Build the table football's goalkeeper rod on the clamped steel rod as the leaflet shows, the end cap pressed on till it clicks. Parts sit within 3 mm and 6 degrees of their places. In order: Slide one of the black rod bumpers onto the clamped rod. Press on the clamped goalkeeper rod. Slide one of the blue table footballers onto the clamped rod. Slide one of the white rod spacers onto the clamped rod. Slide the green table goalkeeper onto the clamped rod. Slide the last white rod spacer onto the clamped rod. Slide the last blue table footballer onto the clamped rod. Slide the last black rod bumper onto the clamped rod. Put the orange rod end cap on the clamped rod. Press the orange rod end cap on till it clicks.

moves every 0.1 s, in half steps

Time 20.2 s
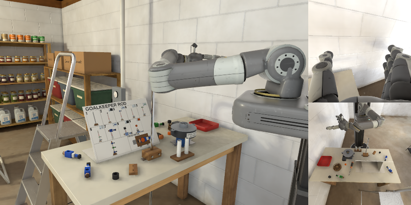C513 R586515572594510531532492406153t500408676i530590678m500590678r470590678e507524454

hold
Ri500503499r500503499
Ri500513494r500513494
Ri500520490r500520490
Ri500528483r500528483
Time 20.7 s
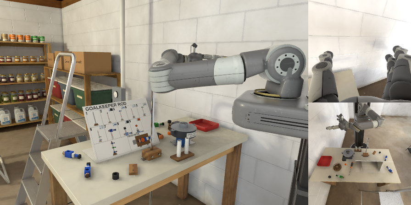C513 R586515572594510531532492406153t500408676i530606671m500590678r470606671e507524454

Ri500521485r500521485
Ri500511491r500511491
Ri500505496r500505496
hold
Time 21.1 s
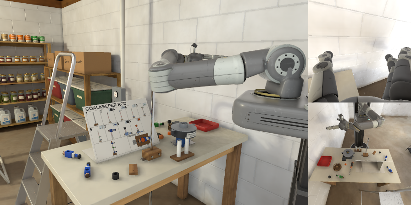C513 R586515572594510531532492406153t500407676i530619662m500590678r470619662e507524454

Rt500501500i500507494m500499500r500507494
R497500503496498499500t500509500m500491500
R492502510489494496500t500512500m500488500
R485502518481488493500t500511499m500489499
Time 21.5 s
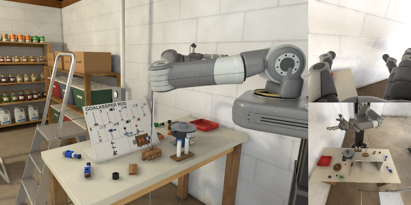C513 R584515574594510534535486407139t500417677i530625657m500579679r470625657e507523454

R481504523475484493500t500509499m500490499
R480504527471484492500t500507500m500489500
R479504529469482491500t500507500m500488500
R479506529467480490500t500507500m500488500
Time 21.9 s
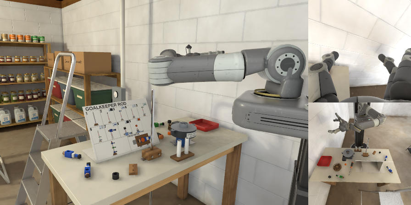C513 R580516580589512543544463418117t500426676i530625657m500566678r470625657e506517453

R477504528470480489500t500507500m500488500
R477504528470482489500t500508500m500488500
R477506528470482489500t500508499m500488500
R479506529470480489500t500509500m500488500
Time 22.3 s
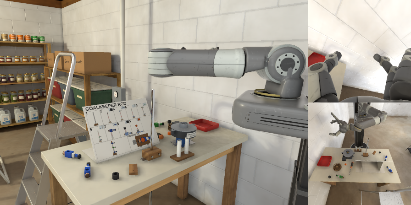C513 R575517587584516552550442436094t500435676i530625657m500551678r470625657e505509453

R479506529472480490500t500509500m500488500
R477508528472480490500t500510500m500490500
R477510528472480490500t500510500m500495500
R477512528471480487500t500510500m500496500
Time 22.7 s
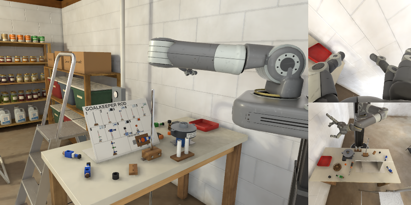C513 R570519593577521560552425459073t500445676i530625657m500541678r470625657e506501454

R480512527471478487500t500510500
R480512527472478488500t500511500
R480514527472480488500t500502499m500495499
R480516527473480486500t500509499i500497503m500484497r500497503
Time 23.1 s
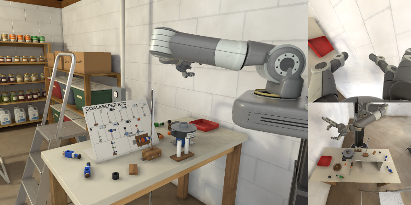C513 R565523599570528566548414485060t500454676i530625657m500537678r470625657e507492456

R482516527473478486500t500501500i500499500m500499500r500499500
R480516525473478486500t500510499i500498501m500493499r500498501
R482514526473478486500t500502500i500502498m500509501r500502498
R482516526475478487500m500507501
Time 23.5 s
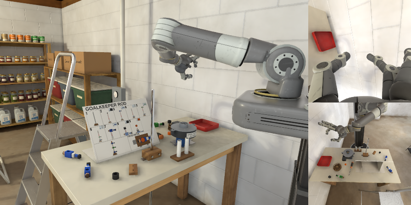C513 R560526605562534570538408511051t500460675i530624657m500534677r470624657e510484460

R480518525475478487500
R481520523474478484500
R481520523474478484500
R483520524475478487500
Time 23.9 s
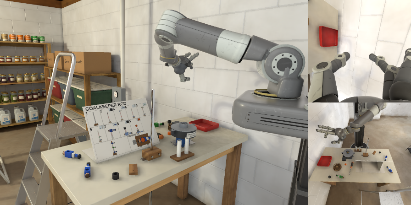C513 R556531611555541573523409534056t500459675i530625657m500539678r470625657e514477465

R483520524475476487500
R484520522476476485500
R484520520476476485500
R484522520478476486500
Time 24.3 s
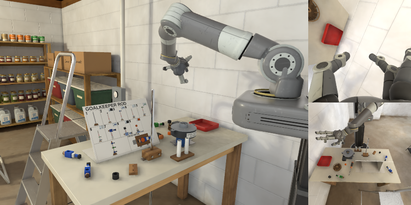C513 R552536616547548574504415553057t500459675i530625657m500539678r470625657e519470471

R486524521478476486500
R484524520476476485500
R485524518476474485500
R488524517478474486500
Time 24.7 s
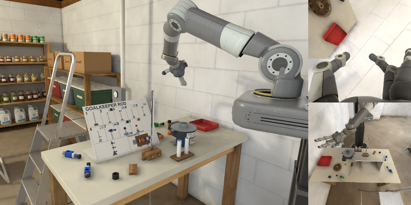C513 R548542620540556573482427566057t500459675i530625657m500539678r470625657e526465478

R488524515477474487500
R489524513477474487500
R491524514479474486500
R491526512479474486500
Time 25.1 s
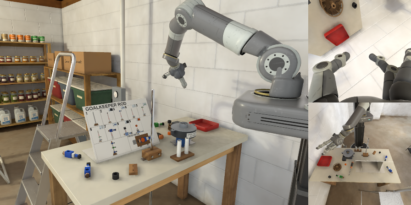C513 R546547623533564570461442572057t500459675i530625657m500539678r470625657e534461485

R491524512479472486500
R494524511481472487500
R494526511481470487500
R495526509481470487500
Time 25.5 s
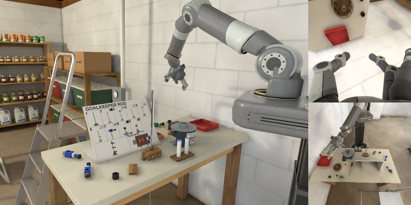C513 R544553625526571566439458568057t500459675i530625657m500539678r470625657e542459492

R497526508483470488500
R498528506483470489500
R499530504483470489500
R498528506485468488500
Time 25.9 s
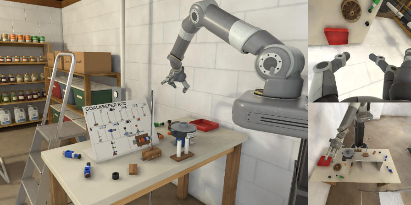C513 R543560626518577562422473556057t500459675i530625657m500539678r470625657e551458499

R498528506485468488500
R499530504484468490500
R501530504486468491500
R501530504488466491500
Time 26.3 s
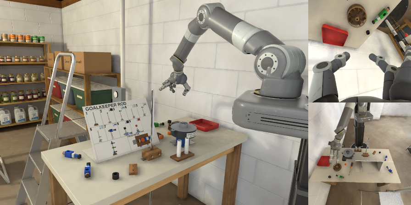C513 R543566627510582557408486537057t500459675i530625657m500539678r470625657e560459506

R499530504488466493500
R498528506488466493500
R498524510489468494500
R497520509491474495500
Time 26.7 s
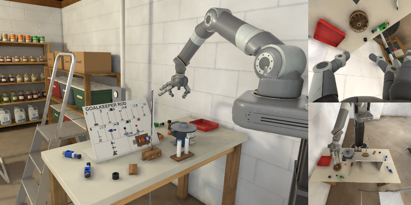C513 R542572629502586551401494514057t500459675i530625657m500539678r470625657e570463512

R495512509492480497500
R494506506496488501500
hold
hold
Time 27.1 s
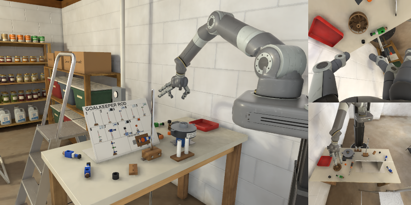C513 R541574630498587549400495506057t500459675i530625657m500539678r470625657e574466515

R500498500500500500500
B504500498
B515500494
B530500487
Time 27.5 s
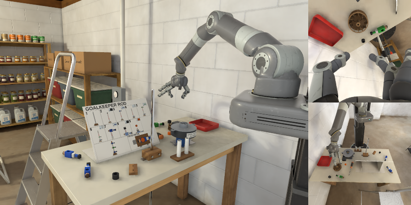C513 R541573633499587549400494507057t500459675i530625657m500539678r470625657e572466517

B543499482
B552499477
R502502501 B557499476
B557499476
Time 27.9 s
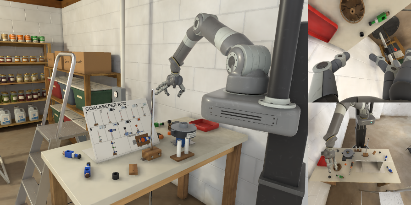C513 R535574650502587549401495514057t500459675i530625657m500539678r470625657e560466531

B553499477
B546499481
R501498498 B535499485
B521500491
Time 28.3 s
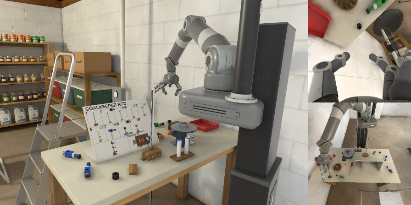C513 R532574664505588548402495520057t500459675i530625657m500539678r470625657e550466545

B508500498
hold
hold
R500500500
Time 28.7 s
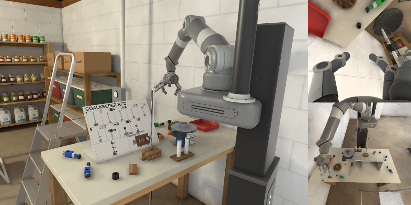C513 R532574664505587548402495520057t500459675i530625657m500539678r470625657e548466546

hold
hold
hold
R500504500
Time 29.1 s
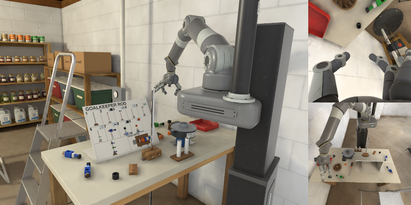C513 R532574664505587548402495520057t500459675i530625657m500539678r470625657e548466546

R500514500e500514500
R500524500e500526500
R500534500e500534500
R500542500e499540502
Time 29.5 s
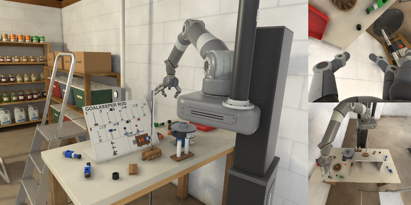C513 R532580664505587548402495520057t500459675i530625657m500539678r470625657e548471546

R501550498e499544502
R498544499e500542500
R498540499e500542500
R500540500e500542500
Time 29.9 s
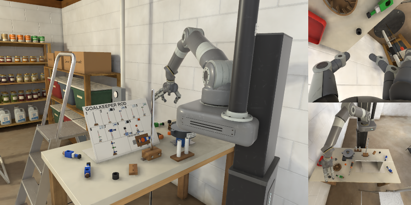C513 R531590664505587548402495520057t500459675i530625657m500539678r470625657e548481547

R502542501e500542500
R500542500e500540500
R500538500e500538500
R500534500e500536500
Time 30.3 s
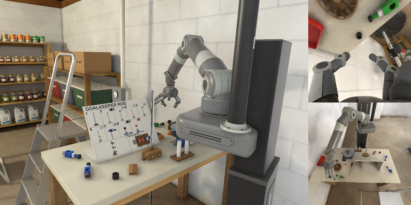C513 R532599664505587548402495520057t500459675i530625657m500539678r470625657e548490547

R500534500e501536498
R501540498e500540500
R501542498e500542500
R500542500e500542500
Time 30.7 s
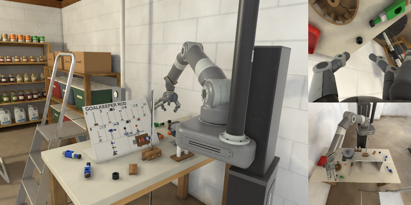C513 R532608664505587548402495520057t500459675i530625657m500539678r470625657e548498547

R500538500e500540500
R500538500e500540500
R500540500e500542500
R500538500e500540500
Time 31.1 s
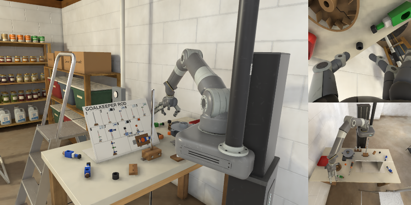C513 R532617664505587548402495520057t500459675i530625657m500539678r470625657e548507547

R500530500e501534498
R500514500e501520498
hold
R500500500
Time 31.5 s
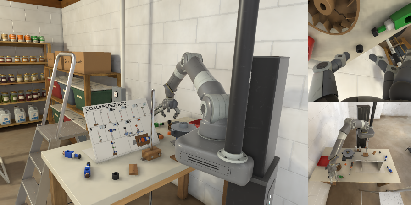C513 R532620664505587548402495520057t500459675i530625657m500539678r470625657e548512546

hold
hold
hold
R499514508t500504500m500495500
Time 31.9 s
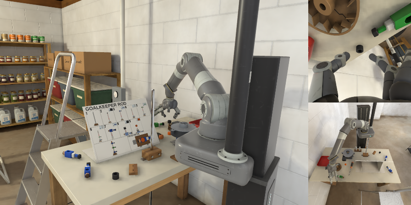C513 R532620664505587548402495520056t500459675i530625657m500539678r470625657e548512546

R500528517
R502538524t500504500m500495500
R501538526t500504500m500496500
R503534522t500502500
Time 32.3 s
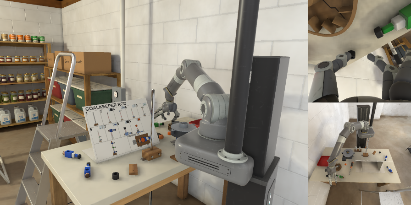C513 R532628669505588548402495520046t500463676i530625657m500533678r470625657e548521550

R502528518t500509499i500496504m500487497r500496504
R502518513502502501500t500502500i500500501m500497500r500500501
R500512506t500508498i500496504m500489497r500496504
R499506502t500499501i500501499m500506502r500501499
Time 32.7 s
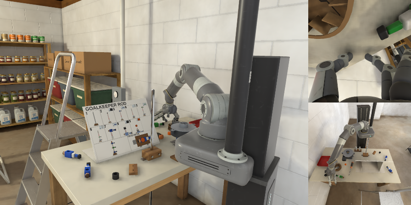C513 R532632672505587548402494521032t500469675i530622659m500524676r470622659e548527552

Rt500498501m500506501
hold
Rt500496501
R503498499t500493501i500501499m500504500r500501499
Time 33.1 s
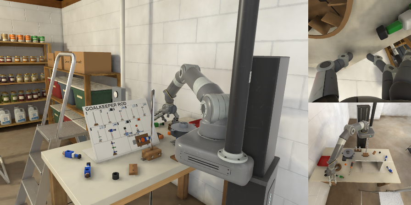C513 R532632672505587549402494521041t500468676i530624657m500531678r470624657e548527552

R506480494t500487501m500508500
R514460490500502500500t500488500
R531450492501506498500t500495500
R546456497501508498500t500500499
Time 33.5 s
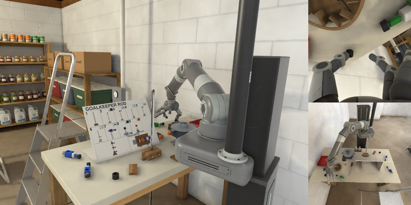C513 R537623670508587549403495524059t500457676i530625657m500539678r470625657e549521550

R549472505502506501500t500502500
R545486505502506501500
R528496506
R512502502500502500500
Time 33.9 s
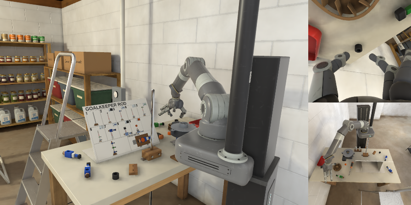C513 R545621672509586549404494527057t500458676i530625657m500539678r470625657e553518549

hold
R502500501
R500500500
hold
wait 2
